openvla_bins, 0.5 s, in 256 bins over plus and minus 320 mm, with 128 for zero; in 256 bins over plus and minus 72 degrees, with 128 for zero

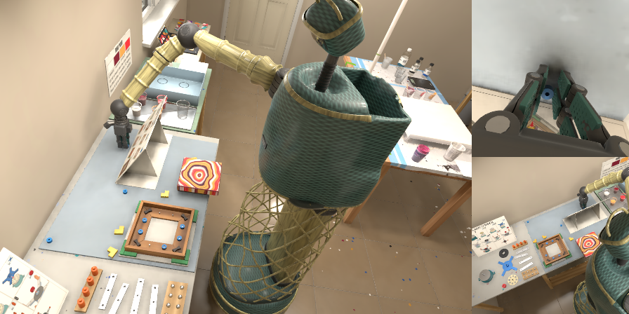R -597 -72 1748, -15 72 68, 7 -68 73, 18. Base. Camera 2067, 16 -71 -68

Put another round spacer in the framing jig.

130 121 118 128 128 128 1 128 128 128
